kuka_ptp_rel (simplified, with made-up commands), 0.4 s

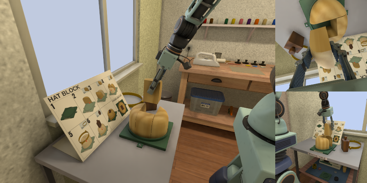R joints 11 10 -19 131 38 25 -65, 433 -161 221, 38 2 -93, -4 100 1, 56. Torso joints 427. Base. Camera 249 442 496, 36 -83 -43, -91 -41 2

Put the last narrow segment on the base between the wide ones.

PTP_REL {A1 3.65, A2 4.17, A3 4.06, A4 1.36, A5 8.74, A6 -4.25, A7 -9.06}
GRIP(47.4)
